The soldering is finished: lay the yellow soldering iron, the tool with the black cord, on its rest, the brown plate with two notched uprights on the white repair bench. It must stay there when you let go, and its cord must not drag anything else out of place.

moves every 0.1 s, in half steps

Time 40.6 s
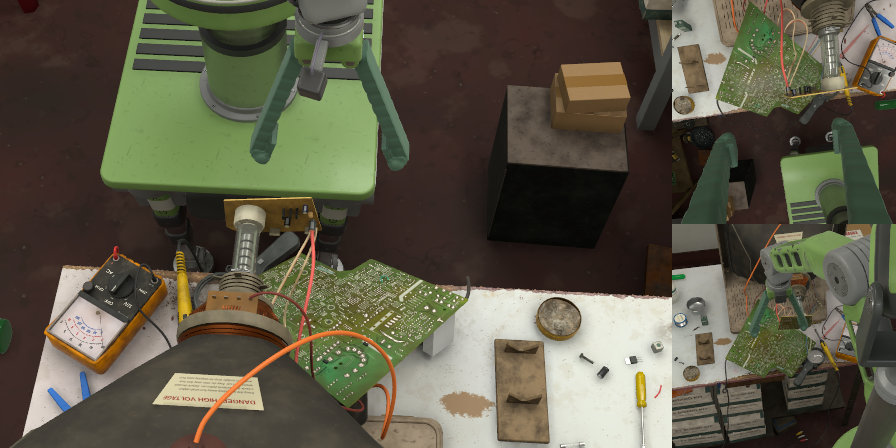C558 R497739425500600500400500506140e475598498

R500500500500500500460
R487512502500498500460
R466532503500496500460
R445552502500494500500
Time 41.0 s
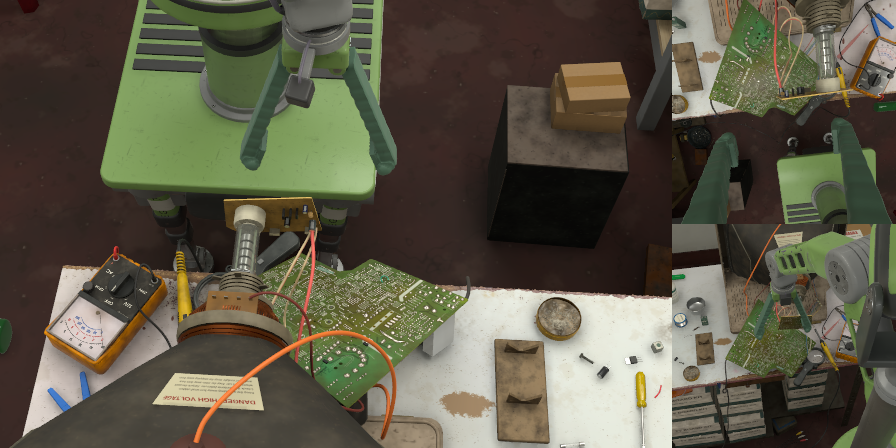C558 R492744425500600500400500504136e474598497

R432566504500492500460
R427570504497492500460
R424572504497492500460
R424572504499490501460
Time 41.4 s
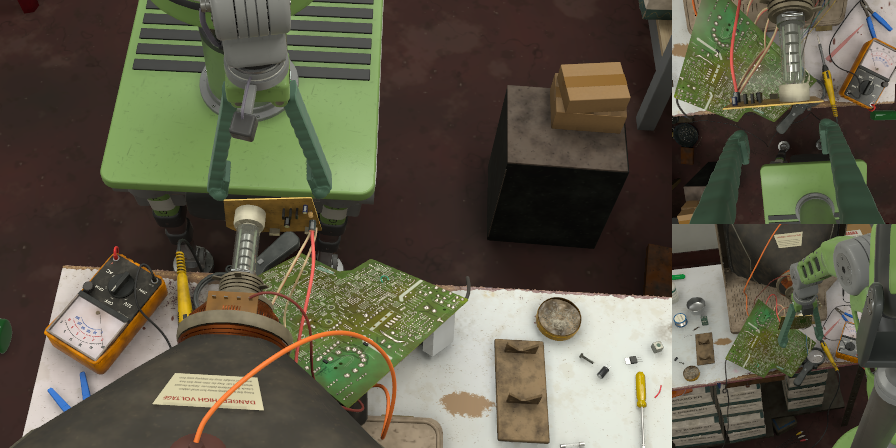C558 R476760426501600500400501497101e467603490

R424574504497490503460
R422572505496490501460
R422570505496492501460
R427570504499492501463
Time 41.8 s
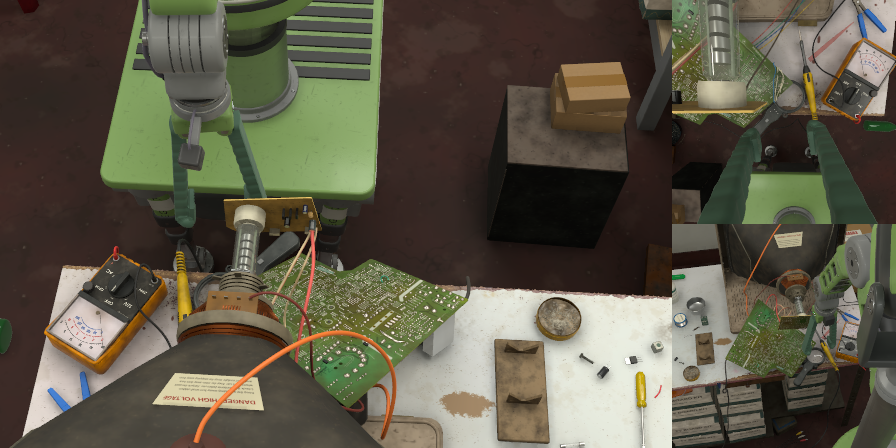C558 R459776427501600498400501490065e459610481

R431568503499492501500
R438560504497492503500
R446550504496494501500
R458540504497496500500
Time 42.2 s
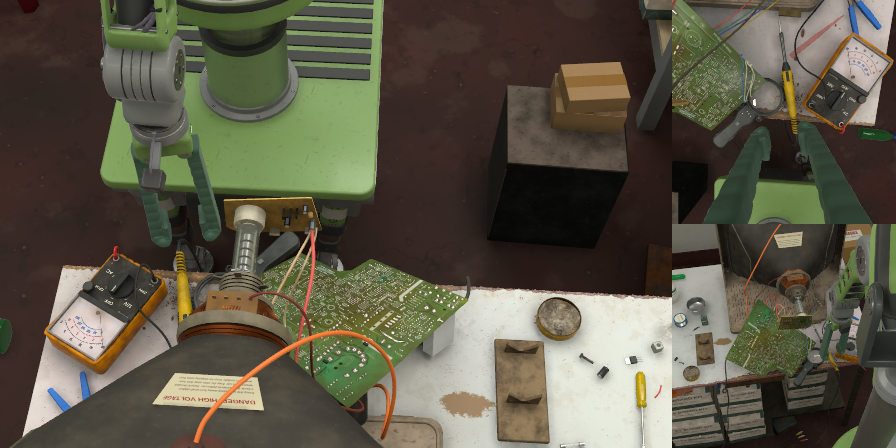C558 R446788428501600497401501485042e450619474

R468530502499496501500
R480518500
hold
hold
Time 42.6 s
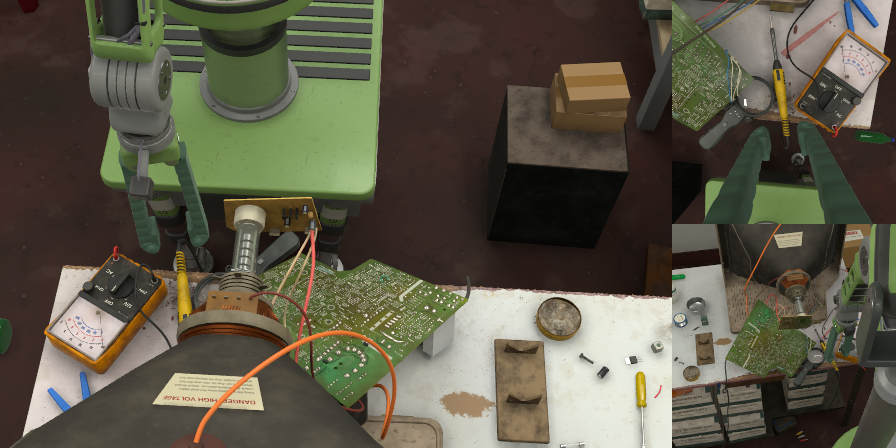C558 R443792428501600497401500483042e446622472

hold
R499504501500500500485
R499524501
R499544501
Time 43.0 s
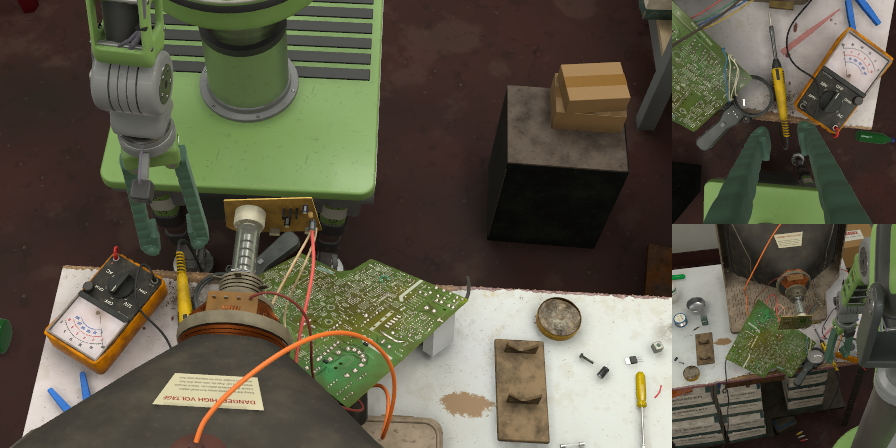C558 R442795428501600497401500483042e446624471

R500558500
R500560500
R500554503
R499542501
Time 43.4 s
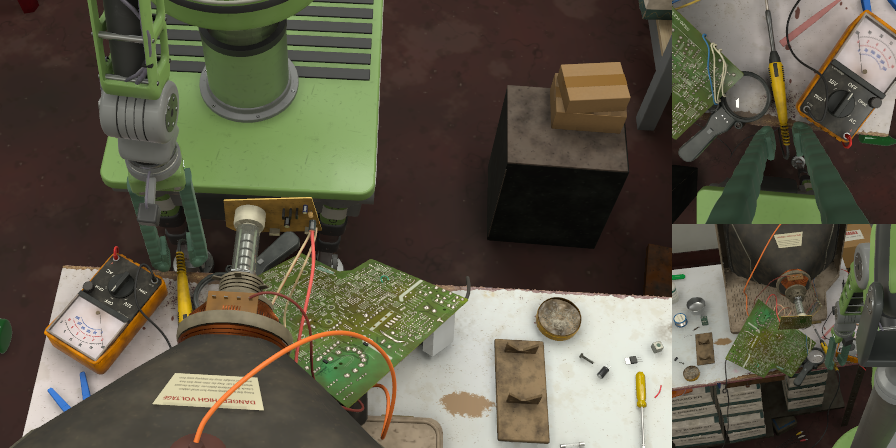C558 R442808428501600497401501483027e446634466

R499532501
R500524500
R500512500
hold
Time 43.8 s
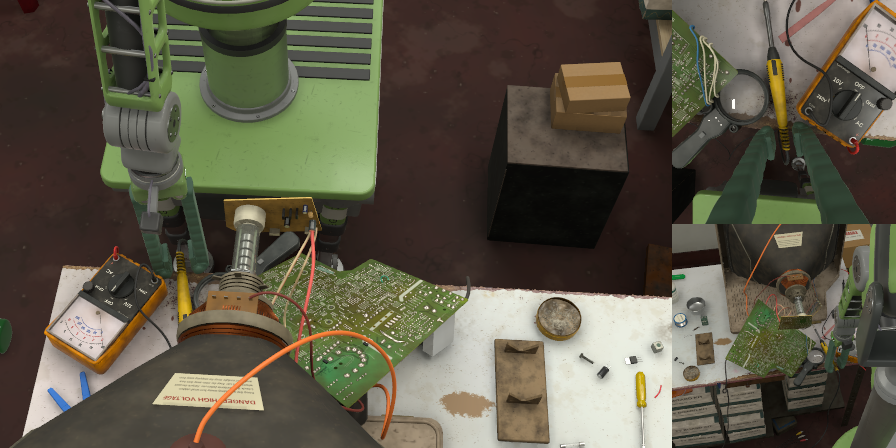C558 R442812428501600497401500483027e445638463

hold
hold
R500500500500500500473
hold
hold
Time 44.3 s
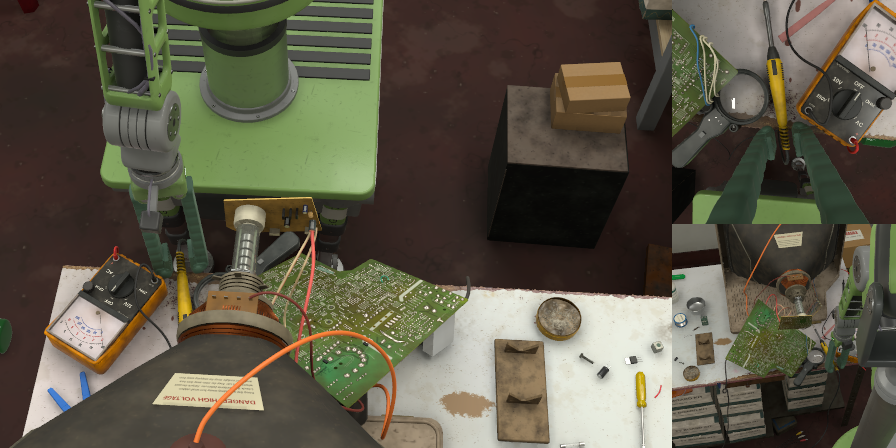C558 R442812429501600497401500483023e445638464

hold
hold
hold
hold
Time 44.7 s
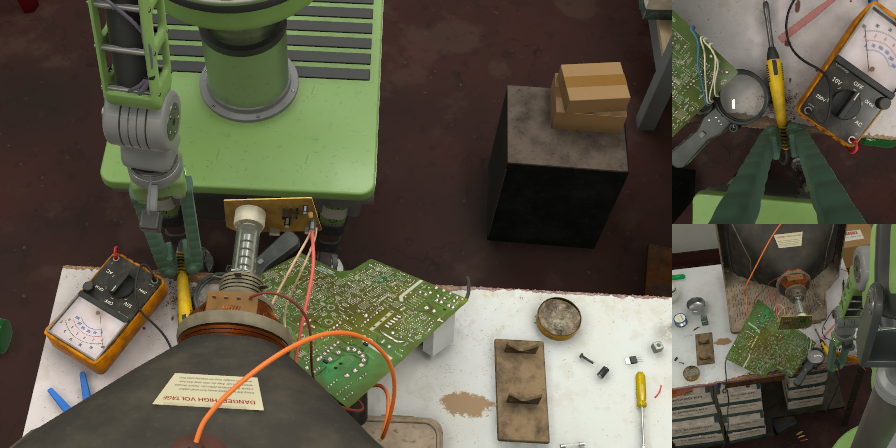C558 R442811428501600496401500483010e445638464

hold
R501500501
R500482506
R499458513
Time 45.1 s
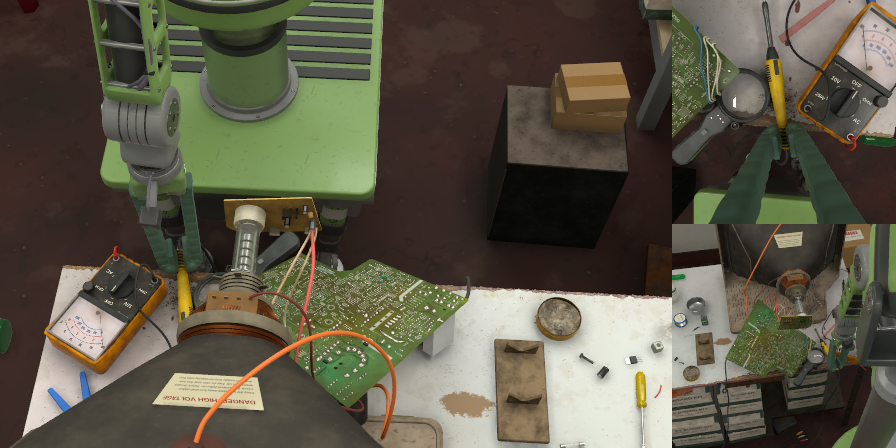C558 R442809429501600497401500483008e445636464

R499432516500502500500
R499420516500504500500
R499424513501504501500
R499438510
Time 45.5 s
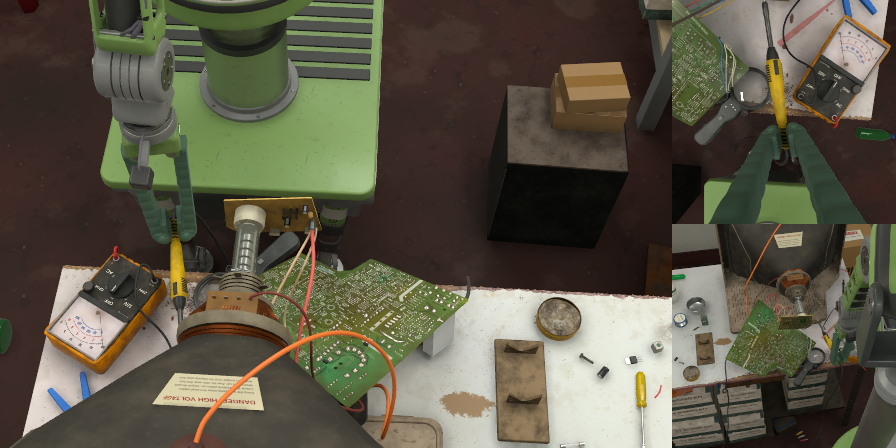C558 R442792432500600496401499486008e446622472

R499466504
R499490501
hold
hold
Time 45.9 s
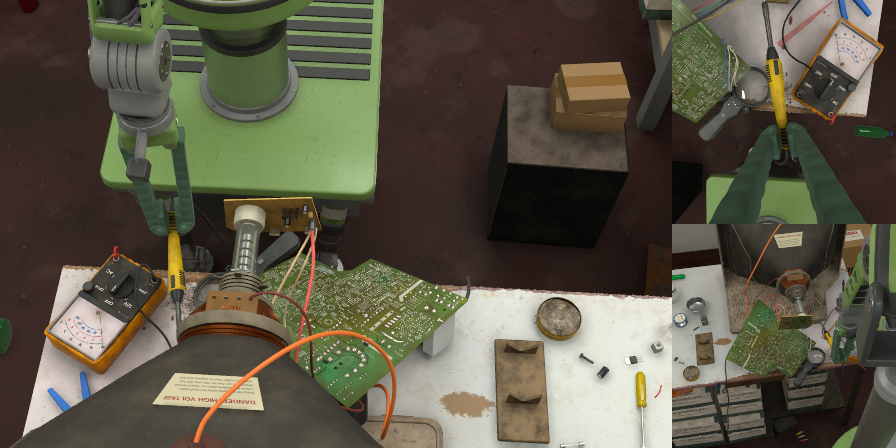C558 R442790433500600497401500486008e446619475

hold
hold
hold
hold
hold
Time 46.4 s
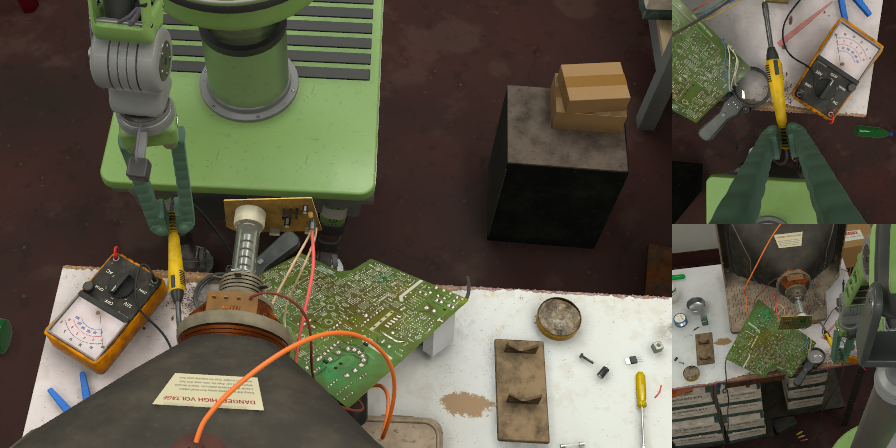C558 R442790433500600497401500486008e446619475

R505490527501506499500
R511480558504510499500
R525472580506512500500
R544472584508514500500
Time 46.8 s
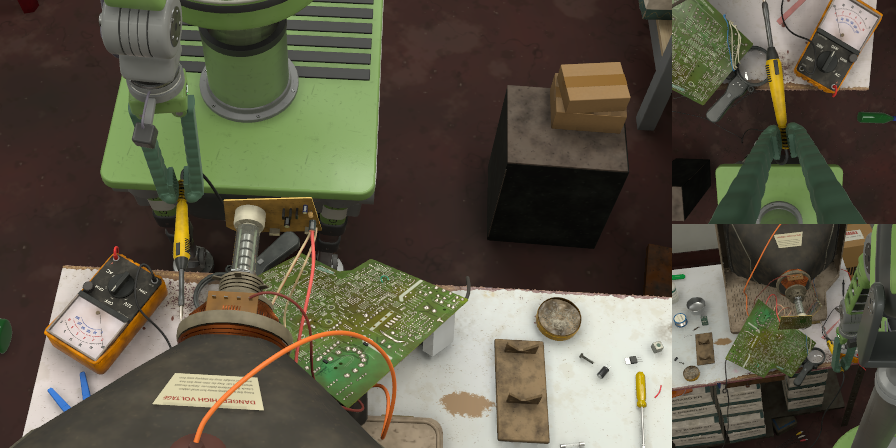C558 R446785446500600499400500494008e448613479

R568476568507512501500
R587482548
R601490525501504499500
R606496505
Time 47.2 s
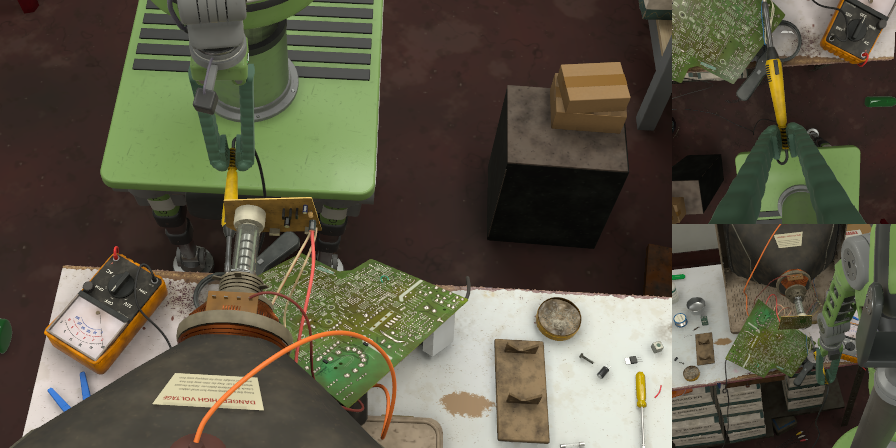C558 R465782455499600501400499499008e461608484

R609498494500504497500
R610500490
R610500490500502497500
R610500490500504497500
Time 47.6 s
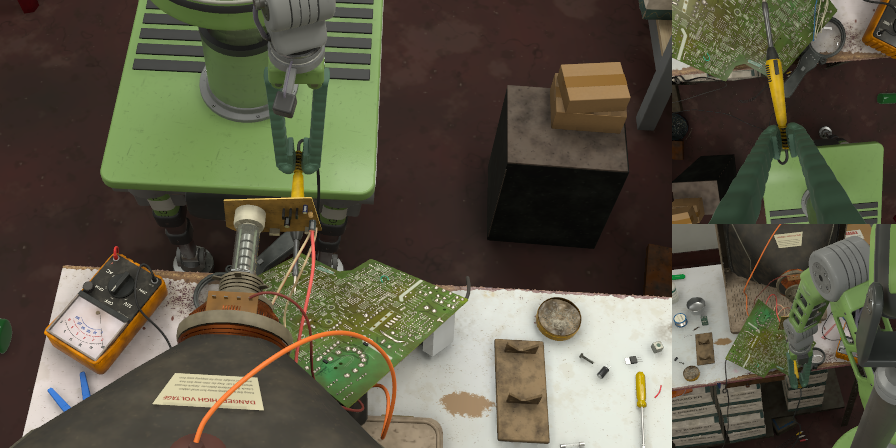C558 R489782453498600501400498501008e478609486

R610500490499504496500
R610500490
R609500488499502496500
R609500486497504497500
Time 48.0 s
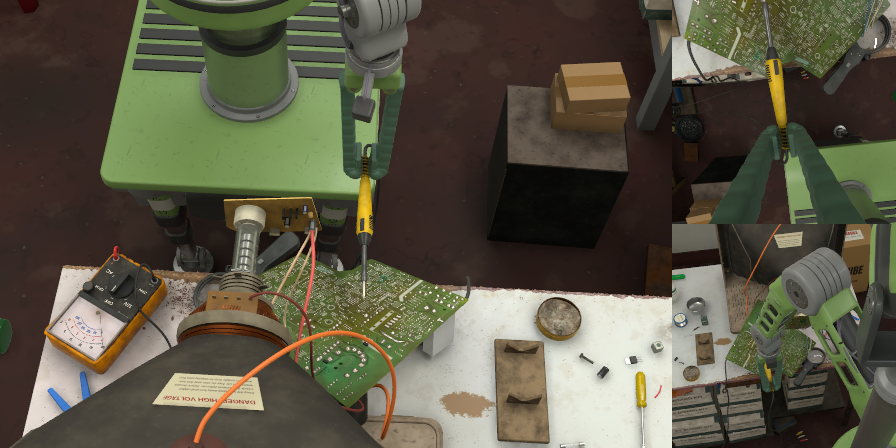C558 R513782451499600500400499503008e492612488

R607500481
R607502476500502497500
R603506463499504496500
R595510453
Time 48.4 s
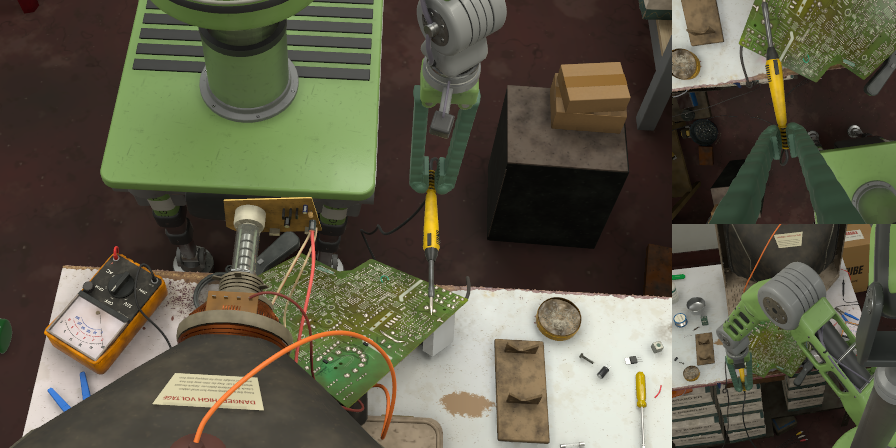C558 R536783444499600499400499506008e504619489

R590512442
R582514432500500497500
R574518424
R567520417500500497500
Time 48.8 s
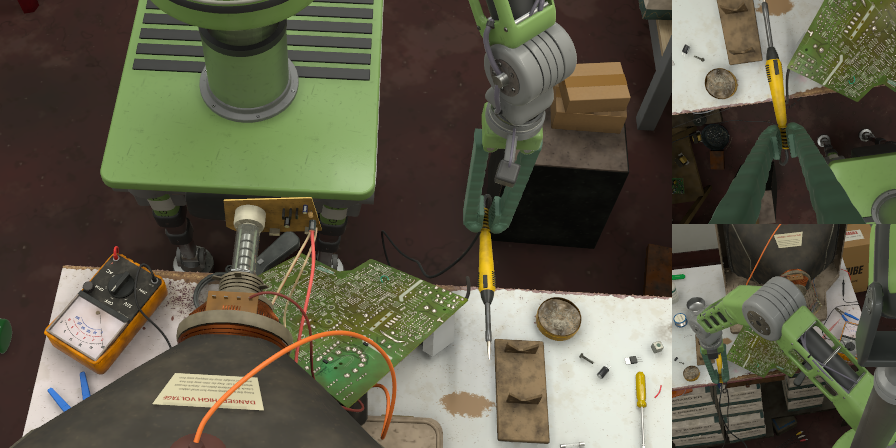C558 R554786429499600501400499506008e512633484

R558522414
R548528413
R535532420497500497500
R524532429
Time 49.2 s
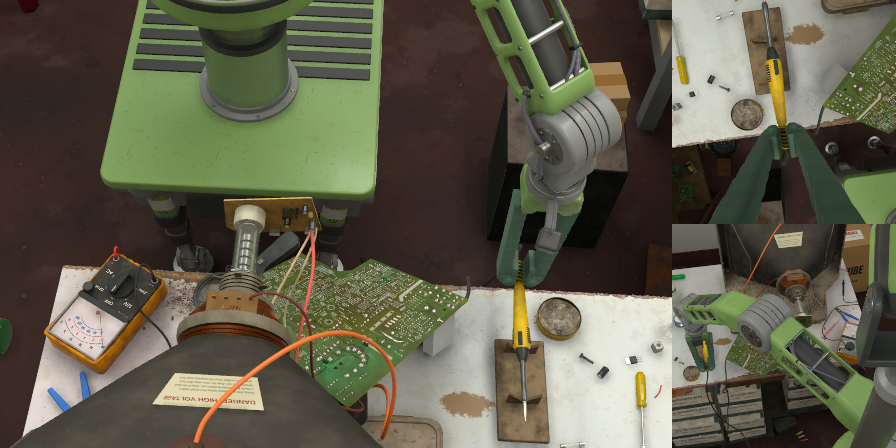C558 R563793412499600502400499506008e516655476

R515530442497500497500
R506524456499500499500
R502514475
hold
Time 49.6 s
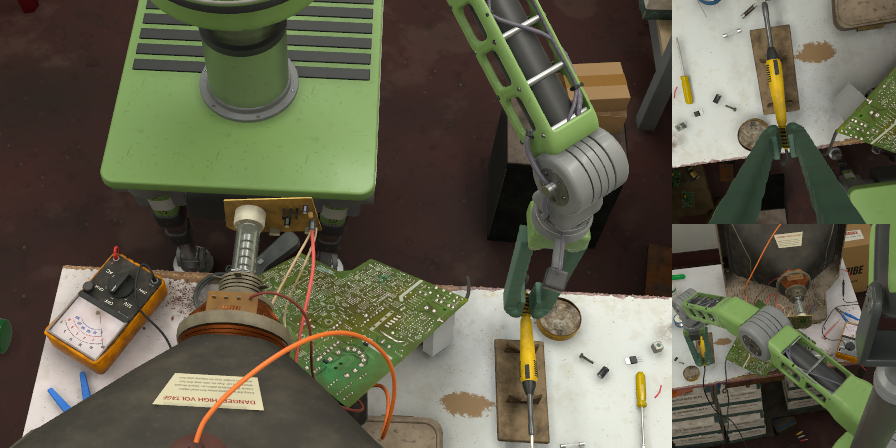C558 R565797404500600502400500506008e516671473

hold
hold
hold
hold
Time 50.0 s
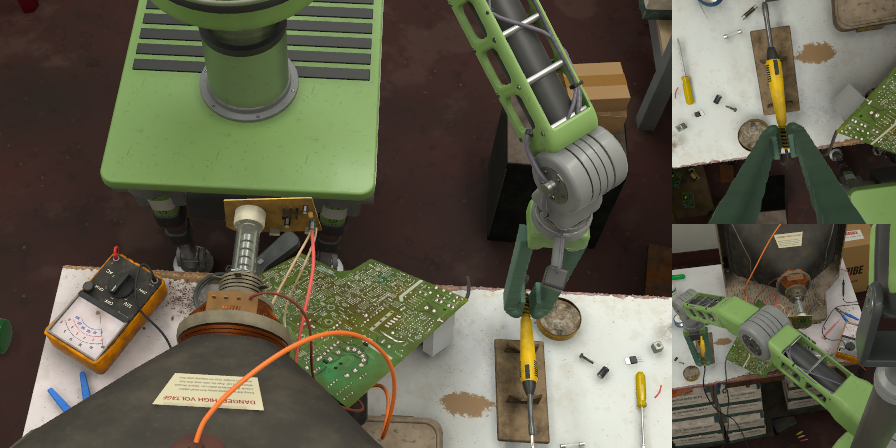C558 R565797404500600502400500506008e516670473

hold
hold
hold
hold
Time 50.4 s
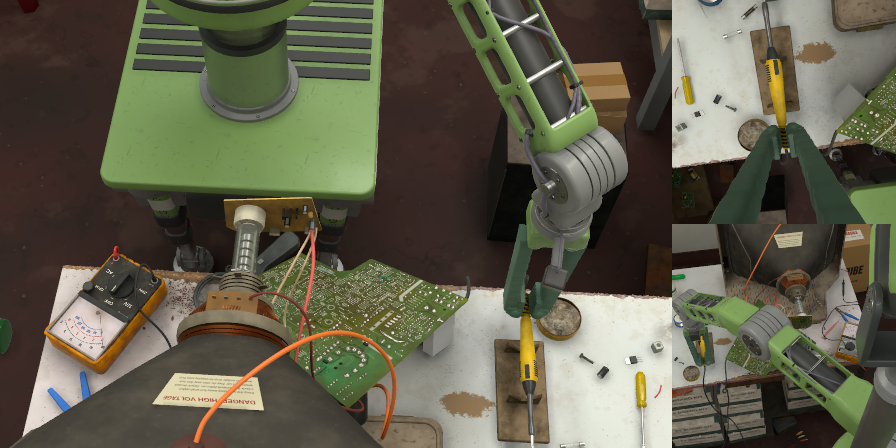C558 R565797404500600502400500506008e516670473

hold
hold
hold
R500502500
R500516500
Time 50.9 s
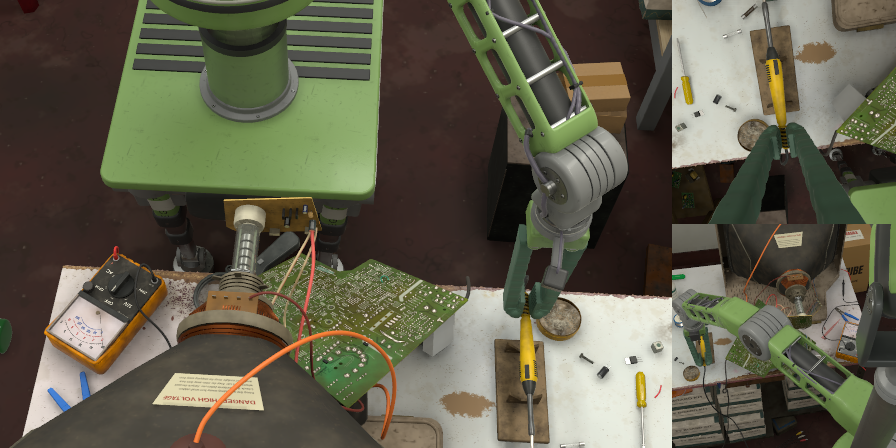C558 R565797404500600502400500506008e516670473

R501530499
R501536499
R501536499
R501528499
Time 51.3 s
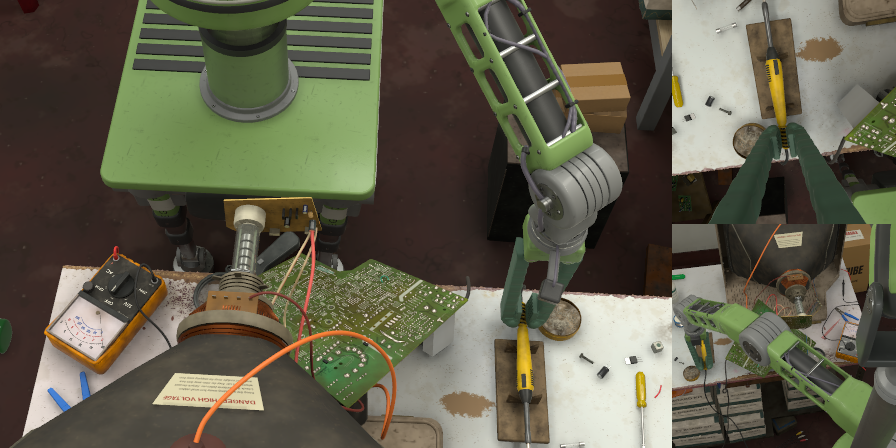C558 R565805404500600502400500506008e516678472

R500518500
R500508500
hold
hold
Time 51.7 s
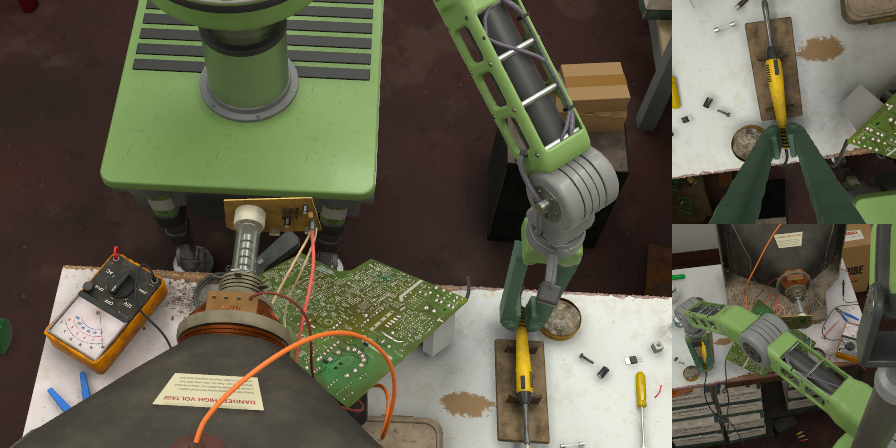C558 R565806404500600501400500506008e516679472

hold
hold
hold
R500500500500500500500
hold
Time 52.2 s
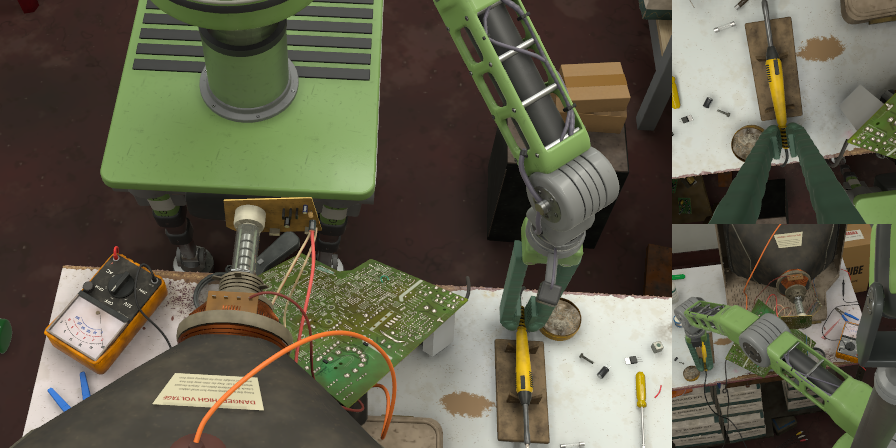C558 R565806404500600501400500506008e516679472

hold
hold
R500500500499500499522
R500500500500500500500
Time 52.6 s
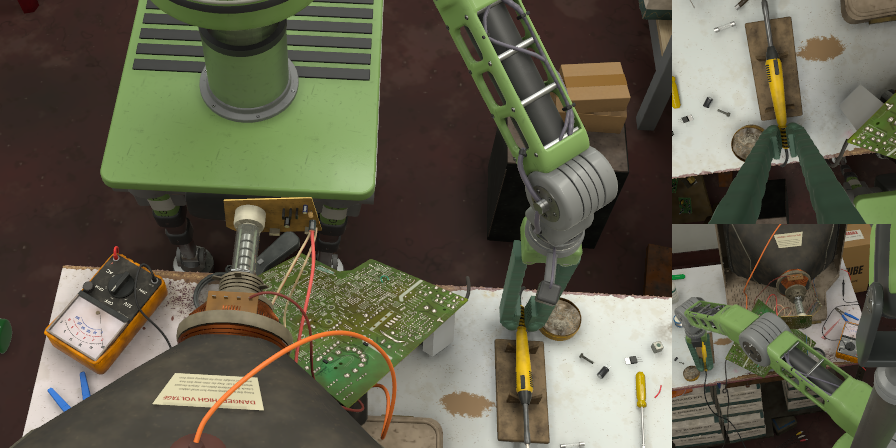C558 R565806404500600501400500506008e516678472

hold
hold
hold
hold
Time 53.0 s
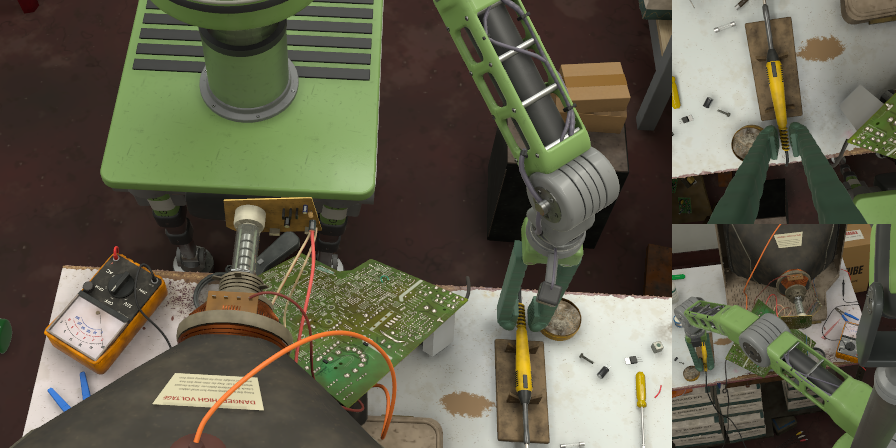C558 R565806404500600502400500506020e516679472

hold
hold
hold
R500486500
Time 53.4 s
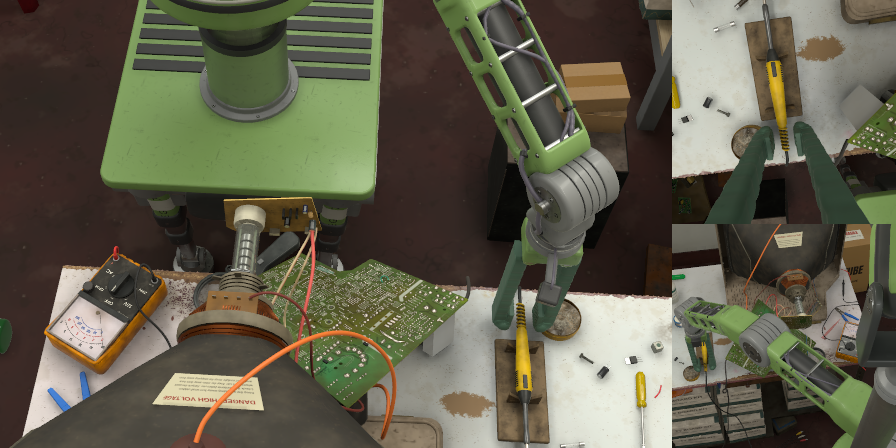C558 R565806404500600502400500506030e516679472

R500466500
R501438501501500499500
R499418507
R500410514
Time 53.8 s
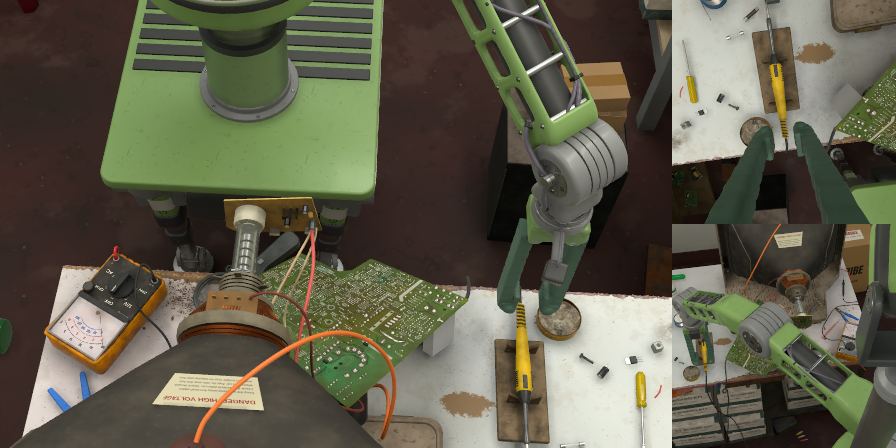C558 R565792404501600502400501506030e515667473

R502414527
R502426530
R500440525
R500462517
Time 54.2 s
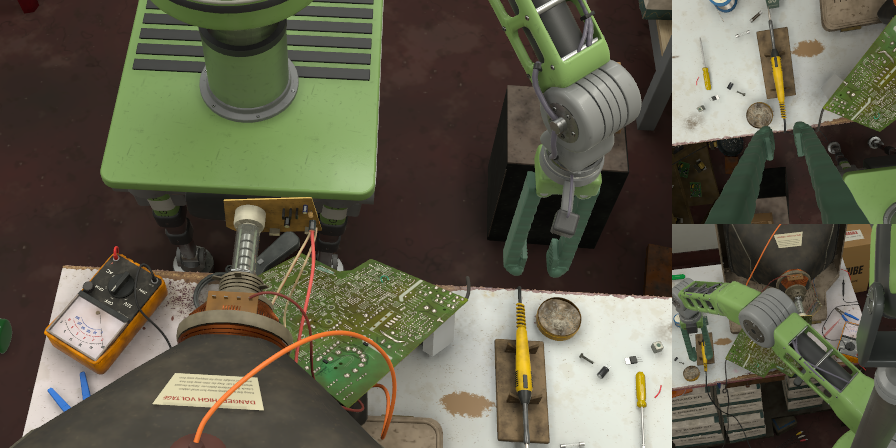C558 R565777410501600501400501506030e515649477

R500484508
hold
hold
hold
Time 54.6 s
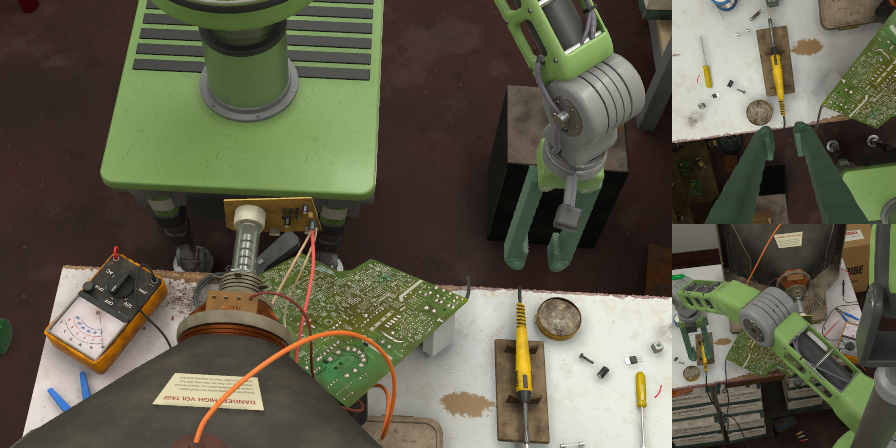C558 R565776411501600502400500506030e515648478

hold
hold
hold
hold
hold
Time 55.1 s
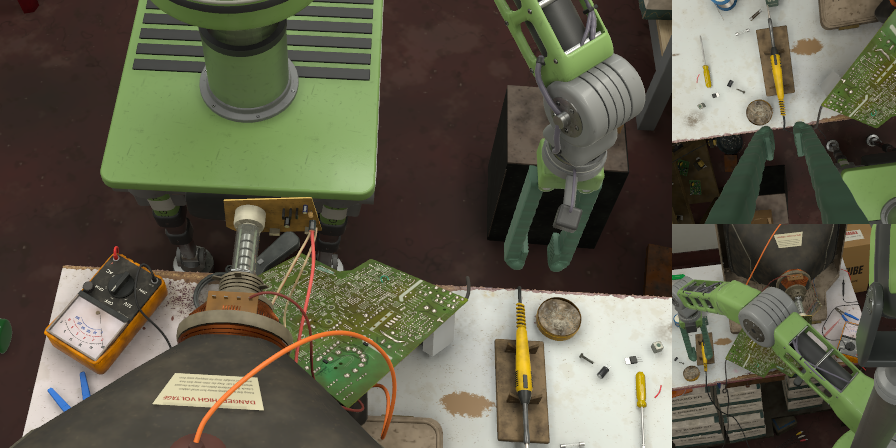C558 R565776411501600502400500506030e515648478

hold
hold
hold
hold
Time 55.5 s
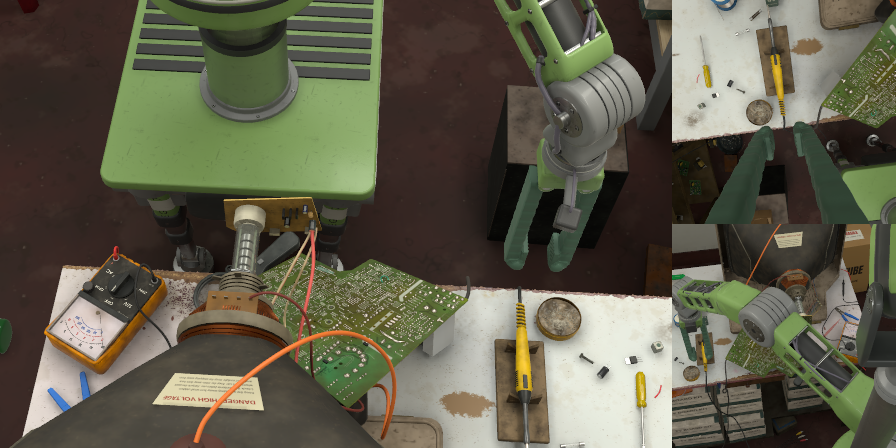C558 R565776411501600502400500506030e515648478

hold
hold
